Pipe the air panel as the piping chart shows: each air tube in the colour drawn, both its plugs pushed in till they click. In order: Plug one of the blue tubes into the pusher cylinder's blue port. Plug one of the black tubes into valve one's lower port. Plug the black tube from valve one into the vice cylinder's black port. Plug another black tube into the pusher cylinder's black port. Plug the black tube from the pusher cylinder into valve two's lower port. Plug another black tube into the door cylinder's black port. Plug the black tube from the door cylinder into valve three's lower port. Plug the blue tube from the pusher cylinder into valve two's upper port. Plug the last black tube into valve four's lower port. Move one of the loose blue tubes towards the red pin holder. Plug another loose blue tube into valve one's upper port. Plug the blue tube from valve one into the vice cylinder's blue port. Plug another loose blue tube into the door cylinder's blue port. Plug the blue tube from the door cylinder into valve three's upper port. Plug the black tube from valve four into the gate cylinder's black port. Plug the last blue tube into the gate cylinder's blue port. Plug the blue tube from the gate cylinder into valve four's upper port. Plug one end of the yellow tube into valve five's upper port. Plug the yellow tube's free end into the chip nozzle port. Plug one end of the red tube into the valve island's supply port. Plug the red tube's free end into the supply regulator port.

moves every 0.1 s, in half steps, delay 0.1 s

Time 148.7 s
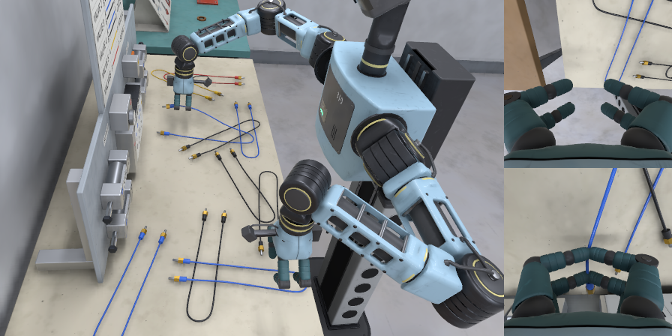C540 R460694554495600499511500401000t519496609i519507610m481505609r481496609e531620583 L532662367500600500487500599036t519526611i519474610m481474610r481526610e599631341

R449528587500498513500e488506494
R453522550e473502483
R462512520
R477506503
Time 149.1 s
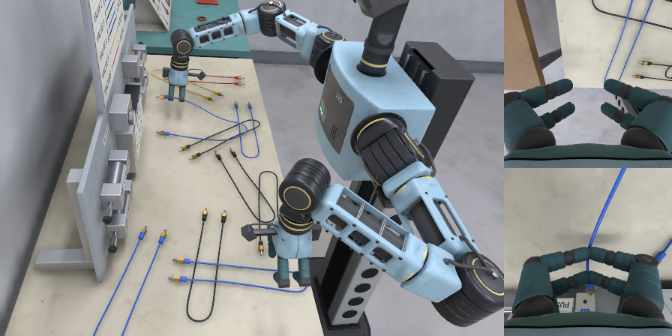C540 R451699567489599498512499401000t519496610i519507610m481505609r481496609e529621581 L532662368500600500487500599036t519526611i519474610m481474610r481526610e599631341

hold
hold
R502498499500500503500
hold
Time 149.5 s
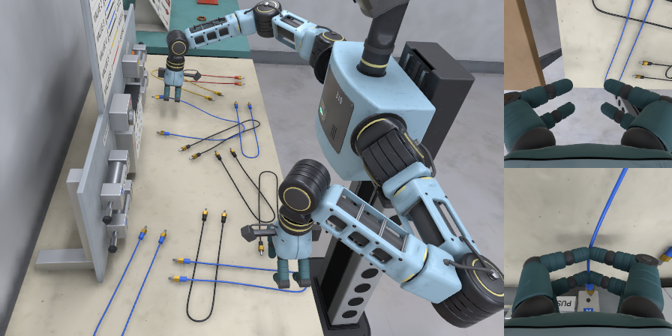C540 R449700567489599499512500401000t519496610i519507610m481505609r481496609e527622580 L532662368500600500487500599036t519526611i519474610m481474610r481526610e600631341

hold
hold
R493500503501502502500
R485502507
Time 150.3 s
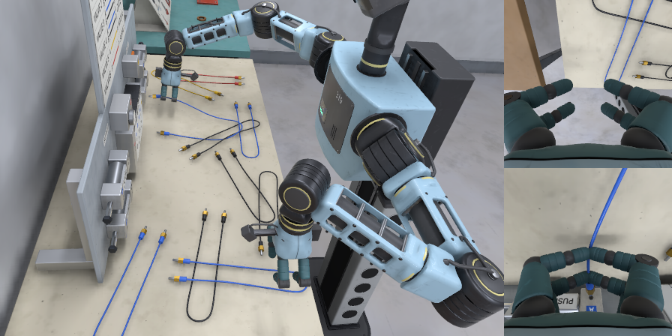C540 R445700568487599499511500401000t519496610i519507610m481505609r481496609e525622578 L532662368500600500487500599036t519526611i519474610m481474610r481526610e599631341

R483498495
R485498494
R491498495
R495498497
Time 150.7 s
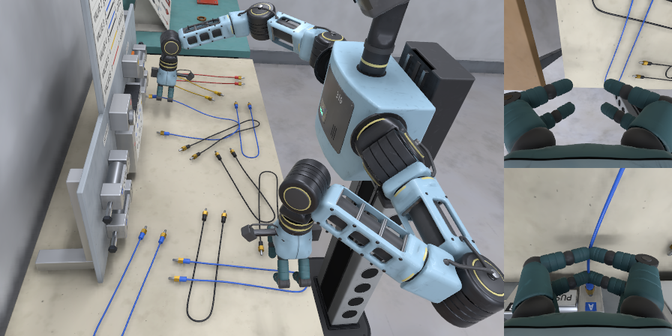C540 R442700567487599499511500401000t519496610i519507610m481505609r481496609e522623575 L532662368500600500487500599036t519526611i519474610m481474610r481526610e599631341

hold
hold
R488500497498500501500
R479500496
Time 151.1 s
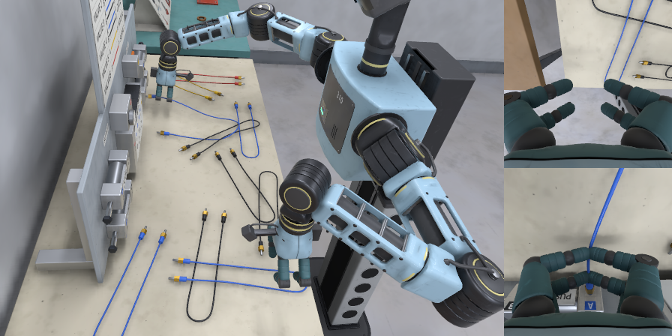C540 R442700567487599499511500401000t519496610i519507610m481505609r481496609e521623575 L532662368500600500487500599036t519526611i519474610m481474610r481526610e599631341

R475500494
R475498494
R472500494
R476502496
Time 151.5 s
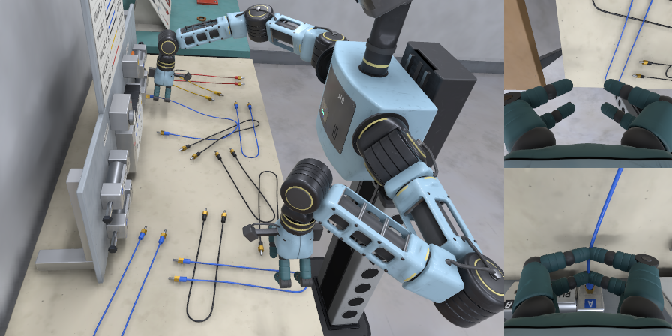C540 R439700567487599498511500401000t519496610i519507610m481505609r481496608e519624572 L533661368500600500487500599036t519526611i519474610m481474610r481526610e599631341

hold
hold
R489500499
R499500498
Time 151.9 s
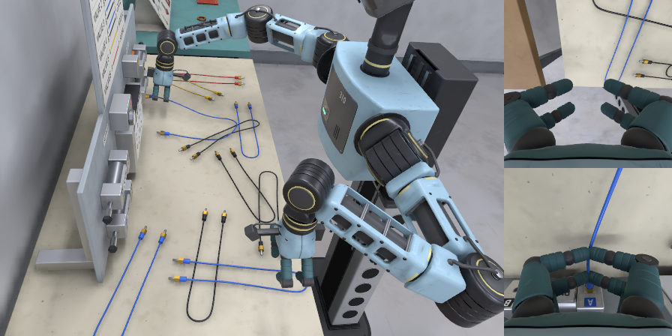C540 R439700567486599498511500401000t519496610i519507610m481505608r481496608e519624572 L533661368499600500487500599036t519526611i519474610m481474610r481526610e599631341

R507500499
R513500500
R512500498
hold
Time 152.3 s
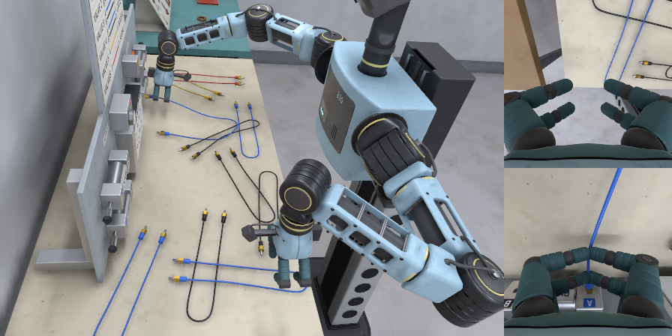C540 R440700567486599498511500401000t519496610i519507610m481505608r481496608e521623575 L532662367500600500486500599036t519526611i519474610m481474610r481526610e599631341

hold
Rt500514486i500479479m500481481r500519481
Rt500515485i500478476m500480479r500520479
Ri500478477
R500500500t500507491i500485485m500488487r500512487
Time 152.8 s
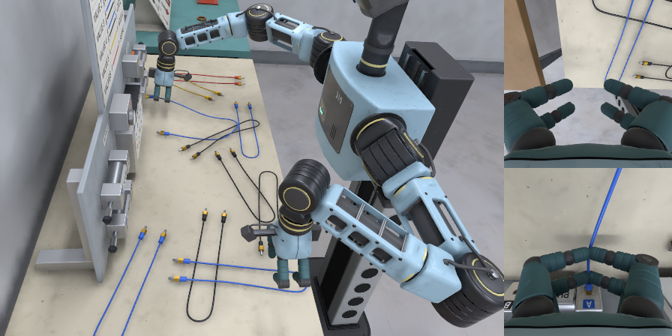C540 R440700567487599498511500401000t519496610i519507610m481505608r481496608e521623575 L532662367500600500487500599036t519526611i519474610m481474610r481526610e600631341

R496498498t500491498i500503496m500505498r500494498
R500490497t500480501i500517501m500519502r500480502
R507476499500500500500t500481502i500521502m500522502r500478502
R526456497500500497500t500486502m500519503r500481503e518476516 Le497500500
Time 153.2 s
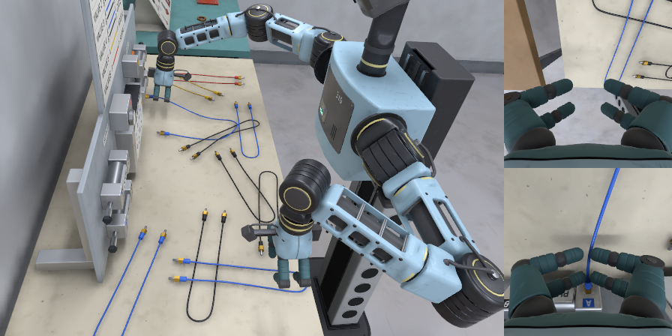C540 R440699566487599498511500401023t519480610i519518609m481519609r481481609e521623575 L532662368500600500487500599036t519526611i519474610m481474610r481526610e600631341

R547440491501502492500i500508501m500508501r500492501
R580436475500506484500r500498500
R603442456501512479500
R610458430501526479500
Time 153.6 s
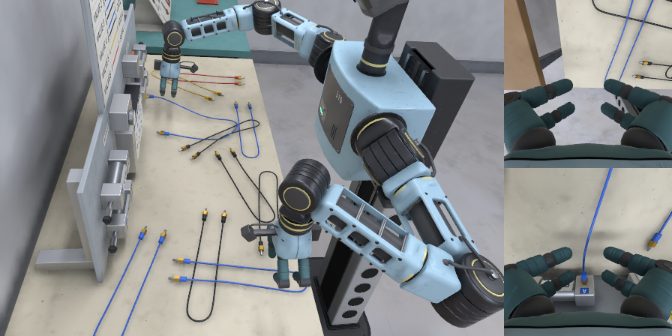C540 R452689563493600499508500400036t519474610i519526610m481526610r481474610e528618581 L532662368500600500487500599036t519526611i519474610m481474610r481526610e599631341

R604472406500540484500
R593486389498554488500
R584494381498562494500
R580498379499566496500e493494495
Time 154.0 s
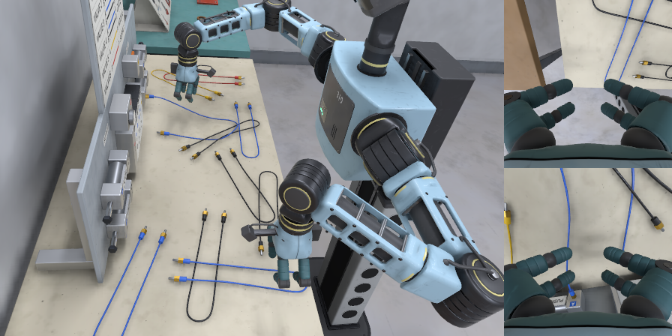C540 R468685545499600501480500402036t519474610i519526610m481526610r481474610e533618584 L532662368500600500487500599036t519526611i519474610m481474610r481526610e599631341

R579498378497566497500e483490488
R578498376497566497500e473488483
R579498375499566498500e467488478
R578500376499566498500 Le502492499
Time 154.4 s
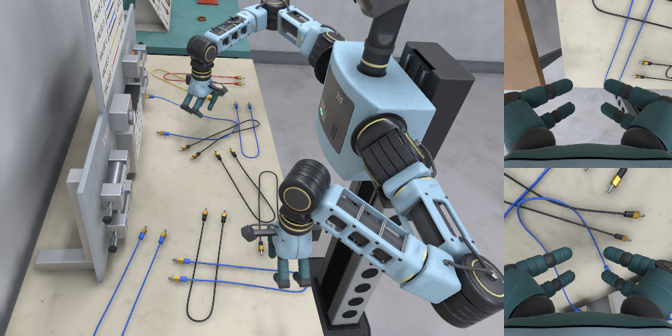C540 R481685524500600501443501418036t519474610i519526610m481526610r481474610e530616581 L532662368500600500487500599036t519526611i519474610m481474610r481526610e599631341

R578500376499566498500
R576506377497566500500
R575518383497562500500
R560542408497548500500
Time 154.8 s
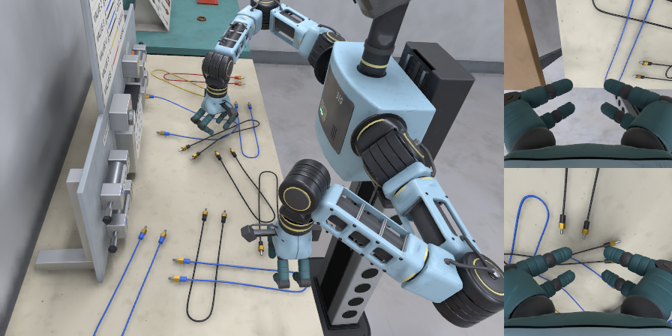C540 R494686504500600501416501445036t519474610i519526610m481526610r481474610e520613573 L532662367500600500487500599036t519526611i519474610m481474610r481526610e600630341

R541560439496532498500
R523564471496516498500
R511550488497508500500
R506530498
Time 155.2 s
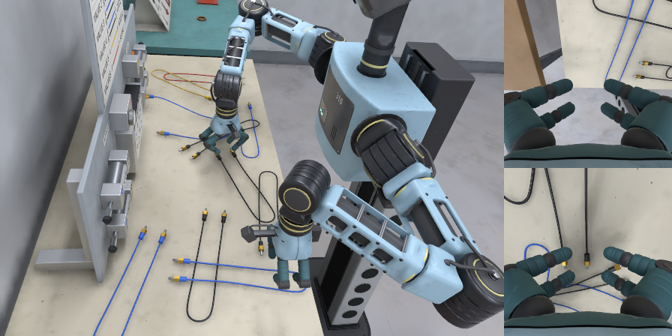C540 R499696496501600500409501458036t519474610i519526610m481526610r481474610e514617567 L532662367500600500487500599036t519526611i519474610m481474610r481526610e600630341

hold
hold
hold
R500522500500498500500t500504499i500496499m500496499r500504499
R497546500498496501500
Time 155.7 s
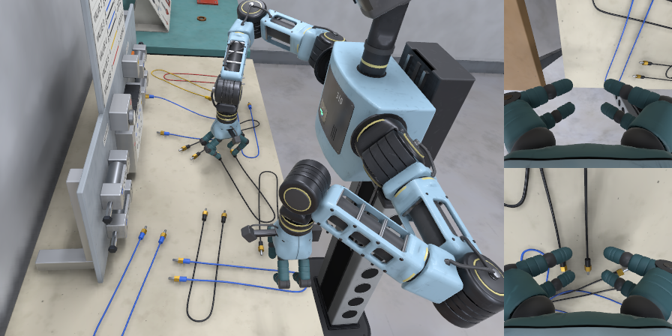C540 R499698495500600500409500459036t519474610i519526610m481526610r481474610e514618566 L532662367500600500487500599036t519526611i519474610m481474610r481526610e600630341

R499564498498494501500
R501566502t500505499i500494499m500494499r500506499
R504552502t500505500r500505500
R504534502t500505500i500495500m500495500r500505500
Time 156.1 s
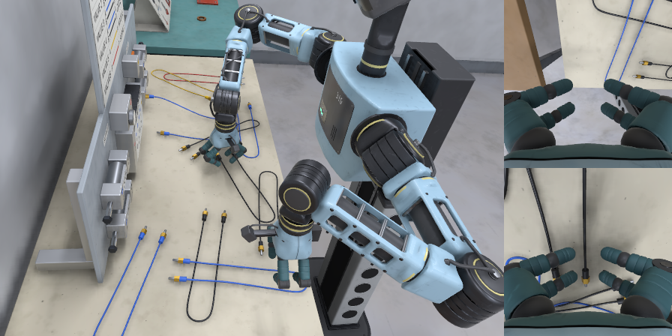C540 R499708495500600500410500456025t519480609i519521609m481521609r481480609e512623564 L532662367500600500487500599036t519526611i519474610m481474610r481526610e600630341

R501516502t500505500i500495500m500495500r500505500
R501506502t500505500i500495500m500495500r500505500
Rt500505500i500495500m500495500r500505500
Rt500505500i500495500m500495500r500505500
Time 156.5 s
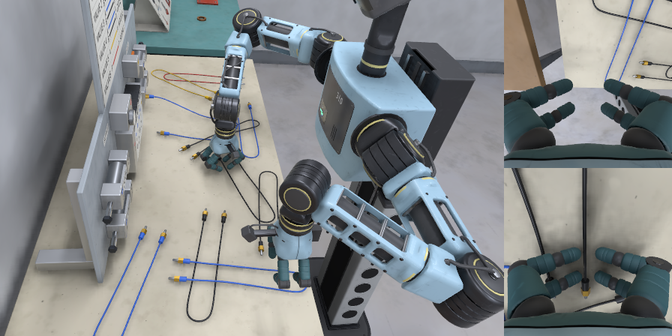C540 R499711495500600500410500456012t519486609i519515609m481515609r481485609e512624564 L532662367500600500487500599036t519526611i519474610m481474610r481526610e600630341

Rt500505500i500495500m500495500r500505500
Rt500505500i500495500m500495500r500505500
Rt500505500i500495500m500495500r500505500
Rt500505500i500495500m500495500r500505500
